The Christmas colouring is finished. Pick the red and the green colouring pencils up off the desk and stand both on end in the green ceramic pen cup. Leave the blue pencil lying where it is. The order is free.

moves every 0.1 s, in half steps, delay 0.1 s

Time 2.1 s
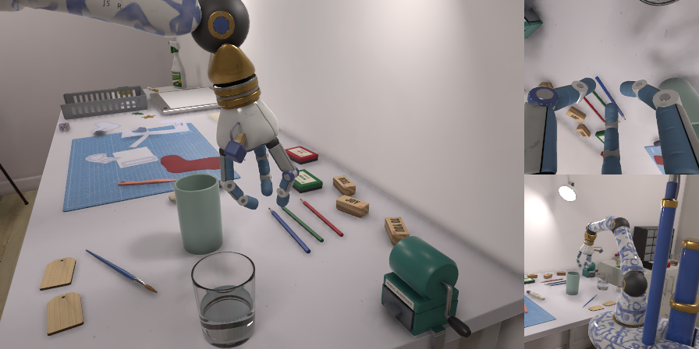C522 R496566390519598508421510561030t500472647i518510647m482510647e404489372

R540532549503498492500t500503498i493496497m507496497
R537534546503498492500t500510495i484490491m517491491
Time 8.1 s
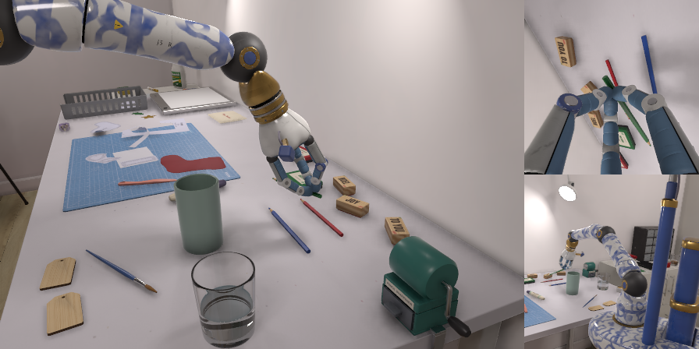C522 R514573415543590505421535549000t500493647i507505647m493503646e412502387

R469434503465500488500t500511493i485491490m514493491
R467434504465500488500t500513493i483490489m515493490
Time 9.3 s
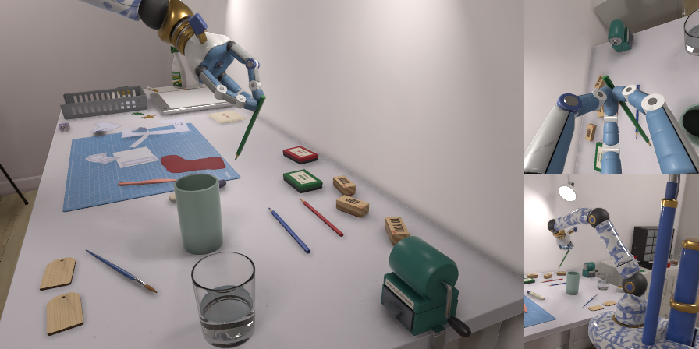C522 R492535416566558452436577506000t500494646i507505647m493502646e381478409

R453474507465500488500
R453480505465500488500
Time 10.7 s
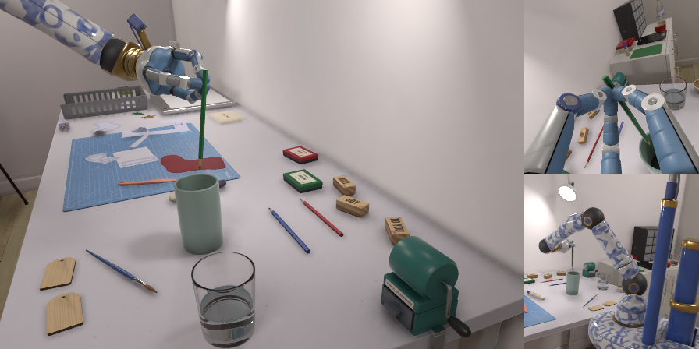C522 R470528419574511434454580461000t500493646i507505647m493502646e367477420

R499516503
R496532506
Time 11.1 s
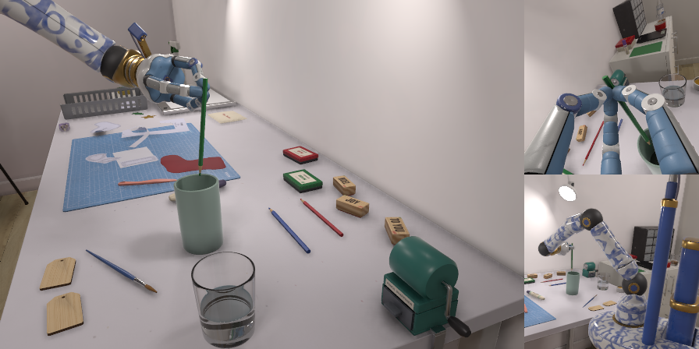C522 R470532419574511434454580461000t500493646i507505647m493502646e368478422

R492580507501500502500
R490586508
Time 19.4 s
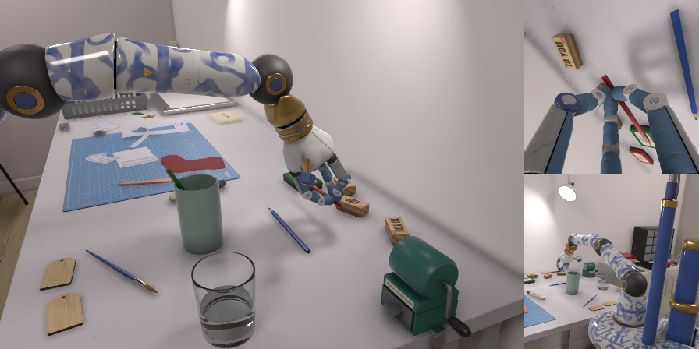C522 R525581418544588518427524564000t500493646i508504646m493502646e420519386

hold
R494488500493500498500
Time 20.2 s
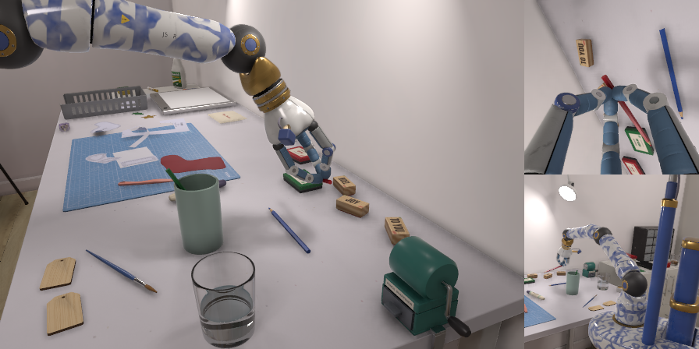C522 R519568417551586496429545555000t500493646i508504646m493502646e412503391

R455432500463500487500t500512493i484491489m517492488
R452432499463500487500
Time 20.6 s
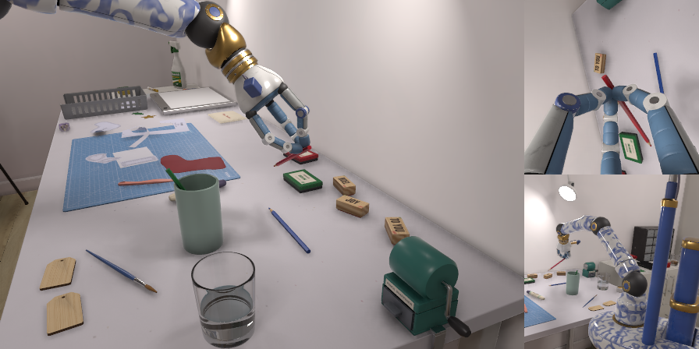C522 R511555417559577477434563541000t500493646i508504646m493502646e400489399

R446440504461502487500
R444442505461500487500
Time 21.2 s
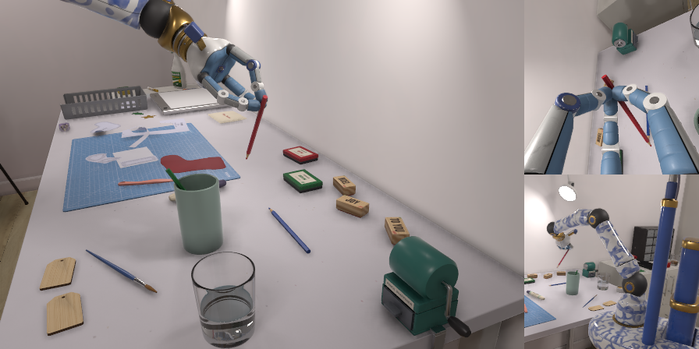C522 R492535416569551449446584509000t500493646i508504646m493502646e382478409

R438468505461500487500
R435476504461500487500
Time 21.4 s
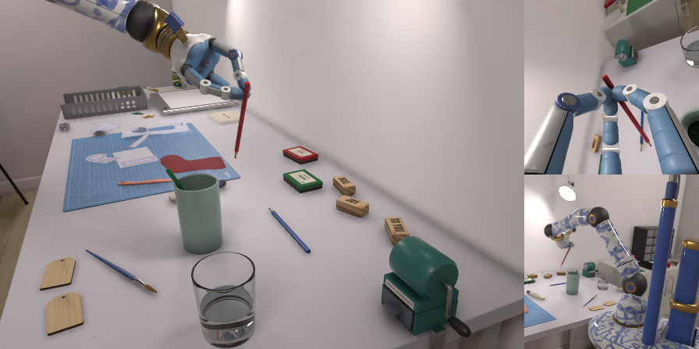C522 R485530417572540443450586497000t500493646i508504646m493502646e377476411

R435484504463502487500
R441492502465502488500
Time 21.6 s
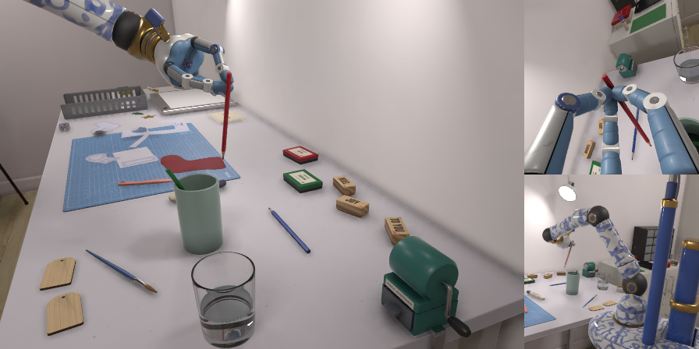C522 R478528417574528438454588485000t500493646i508504646m493502646e373475413

R448500503470502490500
R460504501476502492500
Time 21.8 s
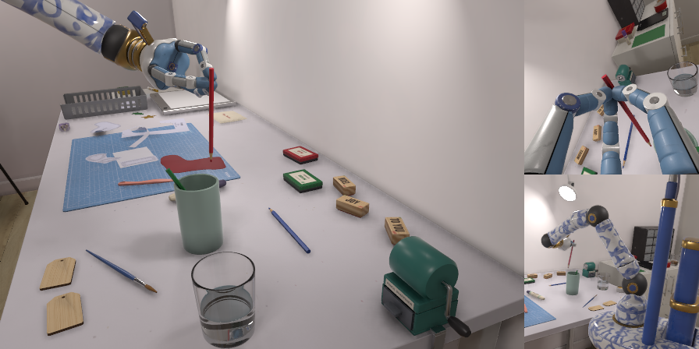C522 R472527417575517436458587474000t500493646i508504646m493502646e369475415

R472504500483502494500
R486504501t500510494i486492491m515493490
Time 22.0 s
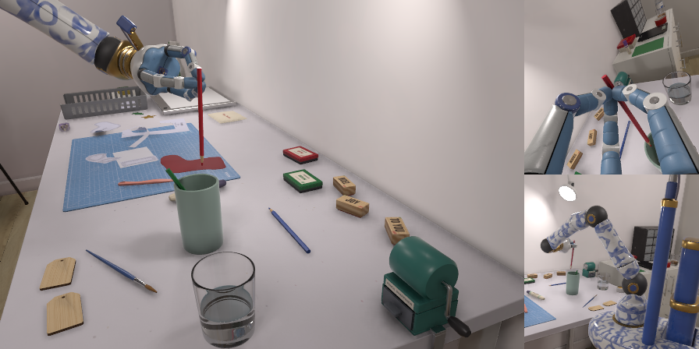C522 R469527417575511434460586469000t500493646i508504646m493502646e368475417

R496502500t500508495i489494493m512495492e506500498
R500500500
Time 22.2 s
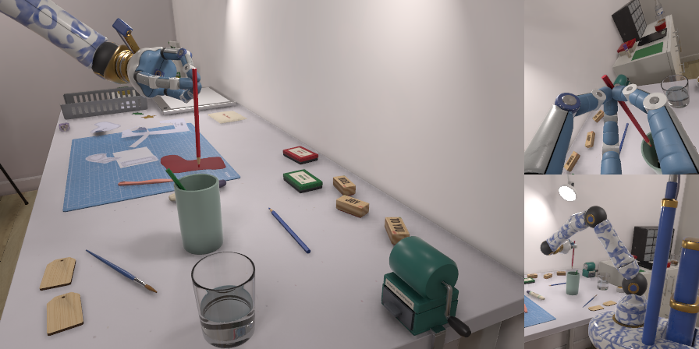C522 R467527417575508434461586466000t500493646i508504646m493502646e367475418

R502500499500500500500t500508496
hold
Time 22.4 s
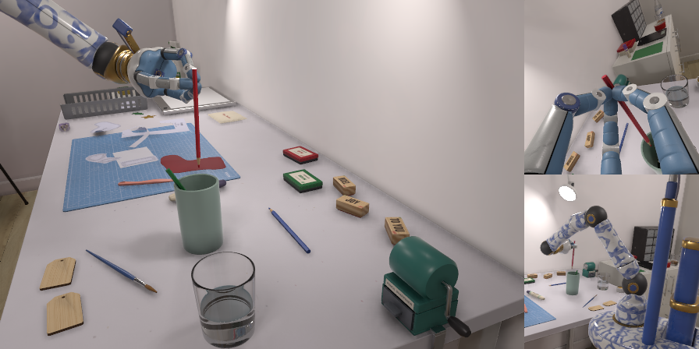C522 R467527417574508434461586466000t500493645i508504646m493502646e368475417

R500502500
R496510501
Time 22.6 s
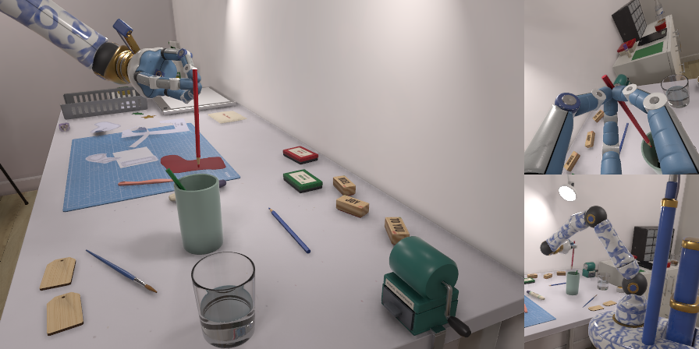C522 R467527417575508434461586466000t500493646i508504646m493502646e368475417

R495524504
R494540507
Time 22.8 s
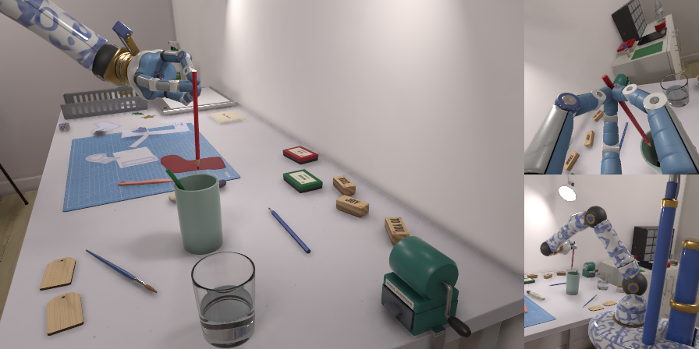C522 R467528417575508434461586466000t500493646i508504646m493502646e368475417

R496552506
R497562508
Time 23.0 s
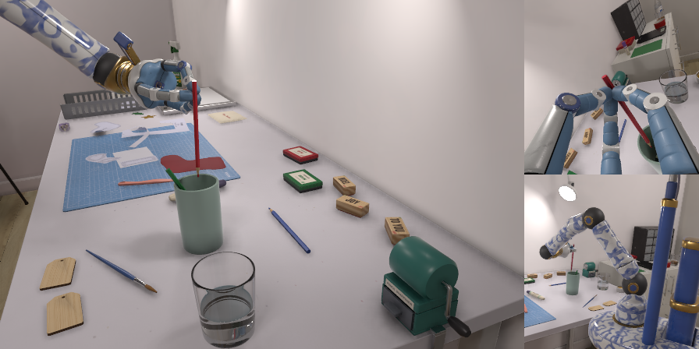C522 R466534418575508434461586466000t500493646i508504646m493502646e369477419

R497570510
R499572509
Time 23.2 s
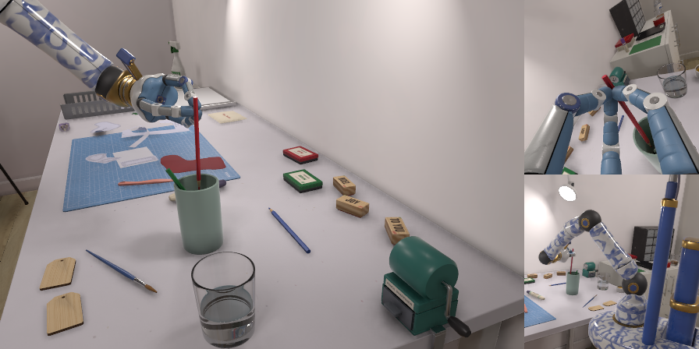C522 R466541419575507434461586466000t500493646i508504646m493502646e371480422

R498570507501500502500
R500564506
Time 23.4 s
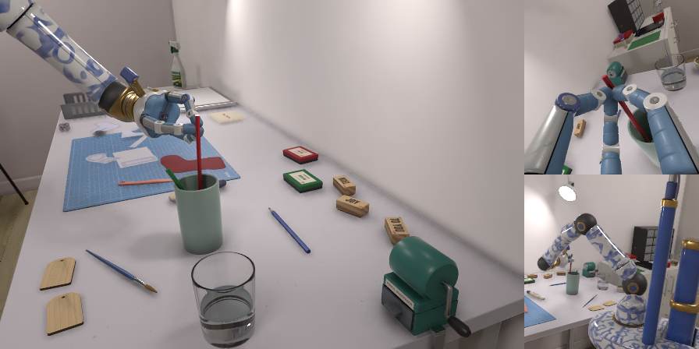C522 R466549420574507434461586466000t500493646i508504646m493502646e373484426

R500556506
R500544504
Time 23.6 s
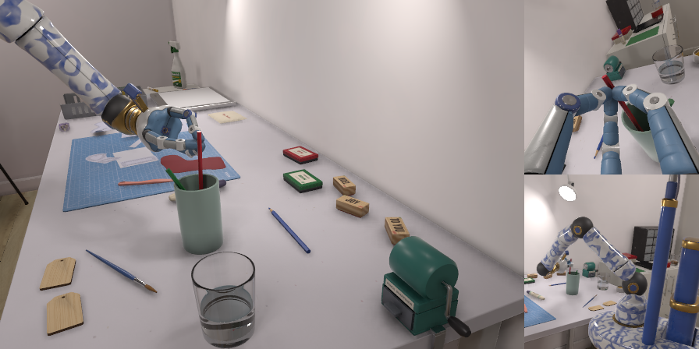C522 R466555420574508434461585466000t500493646i508504646m493502646e375488429

R500532504
R499520503
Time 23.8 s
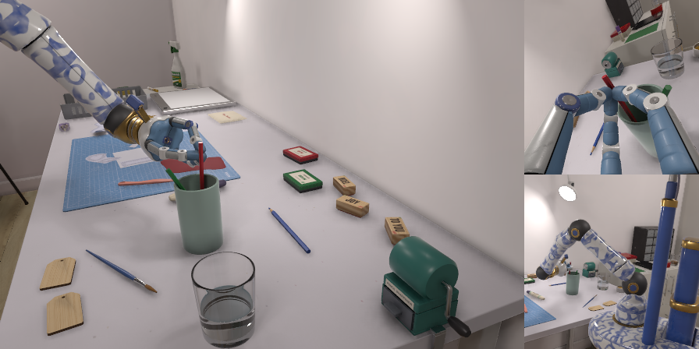C522 R465560421574508434461585466000t500493646i508504646m493502646e376492431

R500514500
R500506500
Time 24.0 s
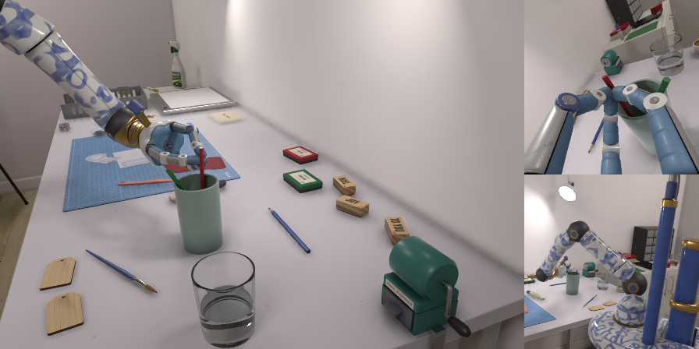C522 R465562421574508434461585466000t500493646i508504646m493502646e377493432

hold
hold
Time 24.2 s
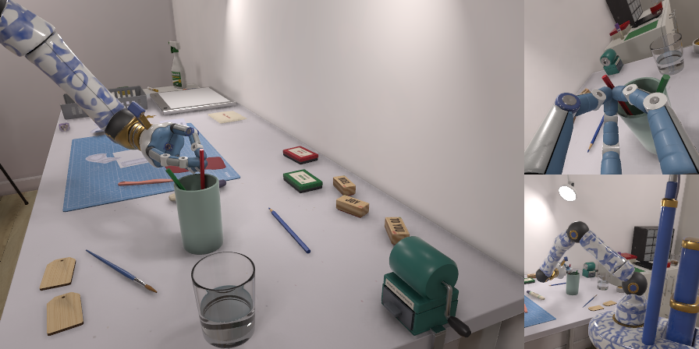C522 R465562421574508434460585466000t500493646i508504646m493502646e377494433

hold
Rm512495493
Rt500499498i497498496m504499496
Rt500484501i511506500m489508500
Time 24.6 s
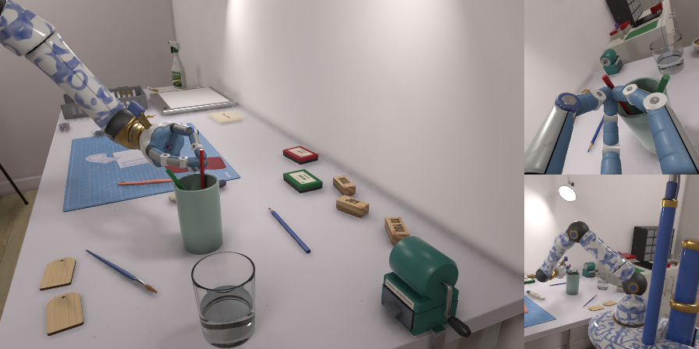C522 R465562421574508434460585466000t500493646i508504646m493502646e377494433

Rt500476501i520512501m479514501
Rt500477502i521512503m478513502
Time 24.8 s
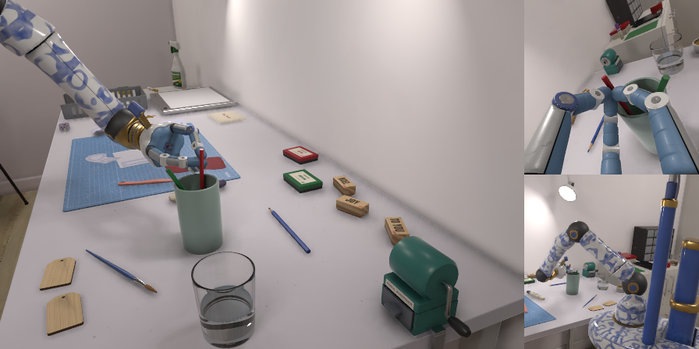C522 R465562421574508434460585466001t500492645i508505645m493503645e377494433

Rm485509501
hold
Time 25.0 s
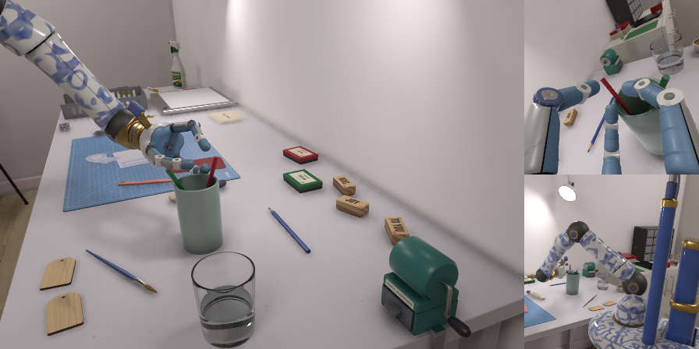C522 R465562421574508434460585466038t500472647i523513646m477513646e377494433

hold
hold
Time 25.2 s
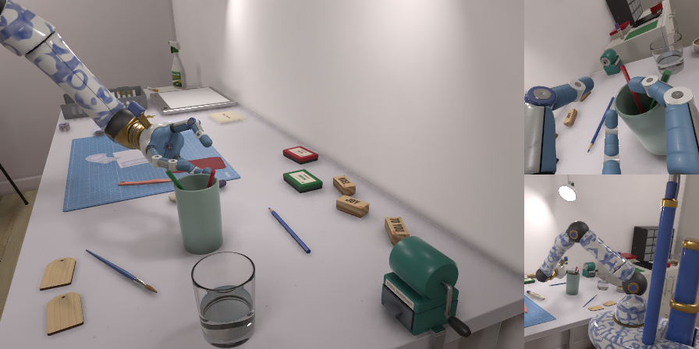C522 R465562421574508434460585466049t500467647i528516647m472516647e377494433

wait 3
R500498500
R495492504
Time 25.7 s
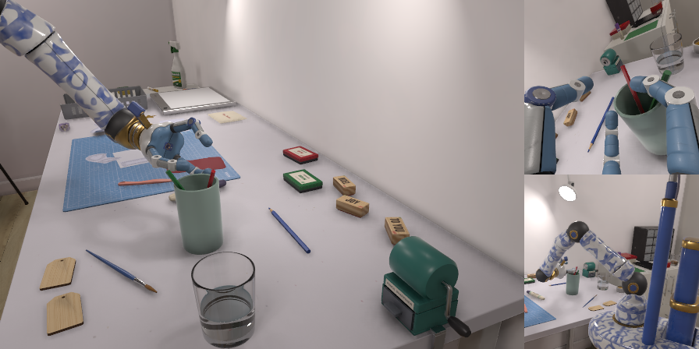C522 R465562421574508434460585466052t500466647i529517647m471517647e377494433

R490482508
R484468515
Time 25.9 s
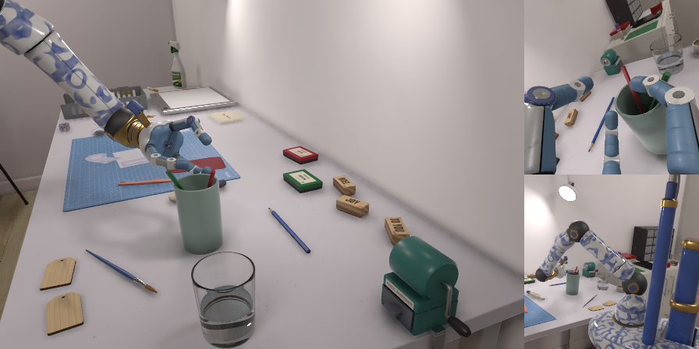C522 R465562422574508434460585466052t500466647i529517647m471517647e377493433

R478454519
R471442526
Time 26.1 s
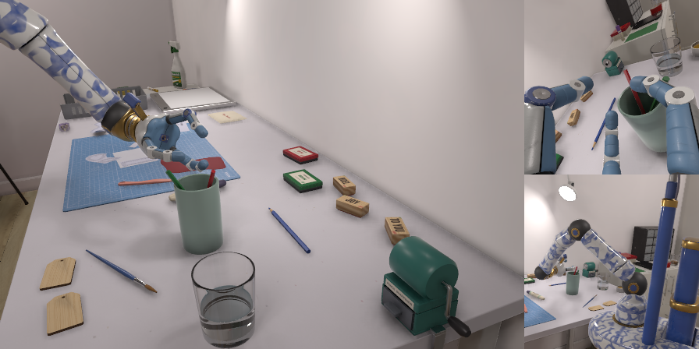C522 R463557424574508434460585466052t500466647i529517647m471517647e375491432

R468436528
R471440526
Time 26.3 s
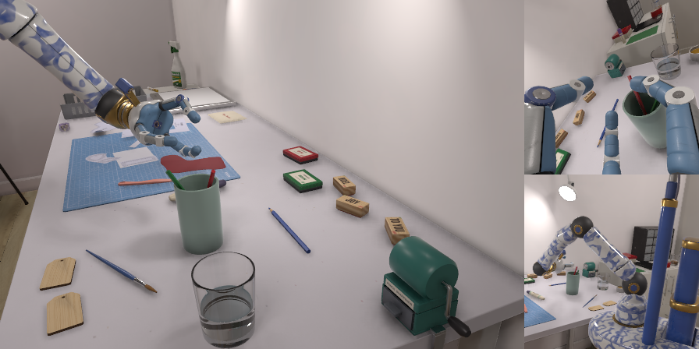C522 R460551427575509434460585466052t500466647i529517647m471517647e372487430

R476448522
R481462516
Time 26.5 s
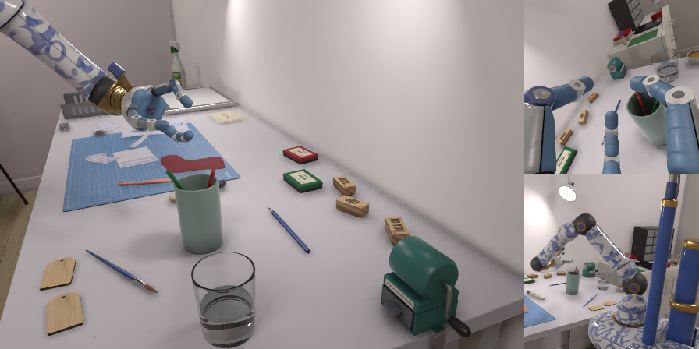C522 R457546429575509434460585466052t500466647i529517647m471517647e369484428

R487474511
hold
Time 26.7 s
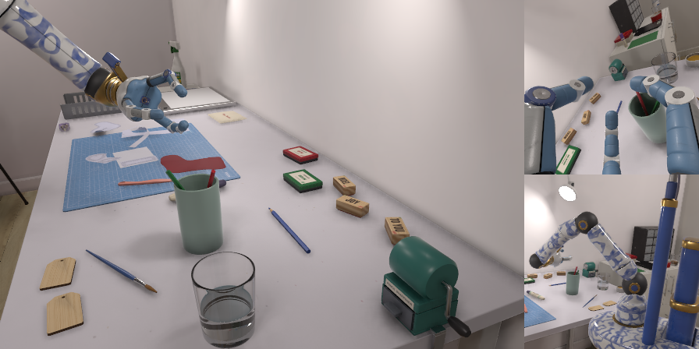C522 R455541431575509434460585466052t500466647i529517647m471517647e367482427

R498496501
hold
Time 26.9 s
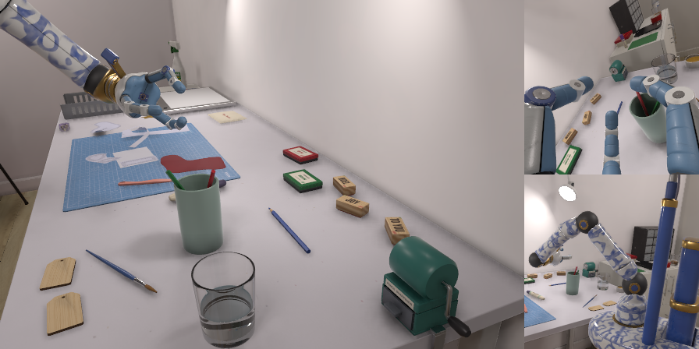C522 R454540431574508434460585466052t500466647i529517647m471517647e366481427

hold
hold
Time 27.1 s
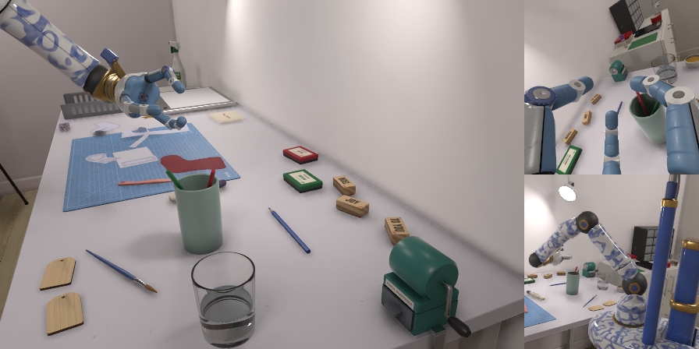C522 R454540431574508434460585466052t500466647i529517647m471517647e366481427

hold
hold
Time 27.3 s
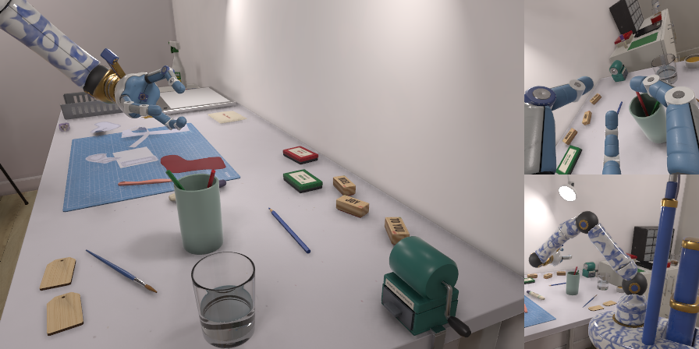C522 R454540431574508434460585466052t500466647i529517647m471517647e366481427

hold
hold
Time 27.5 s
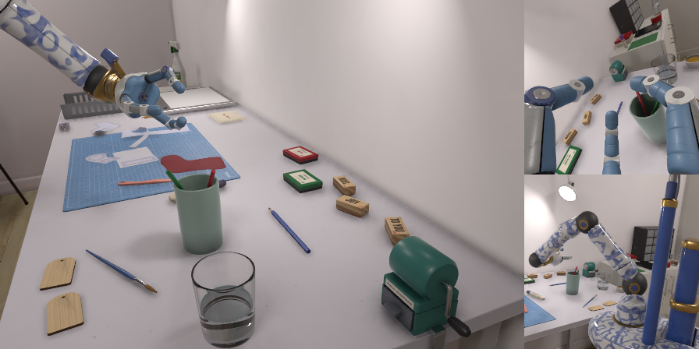C522 R454540431574508434460585466052t500466647i529517647m471517647e366481427

done
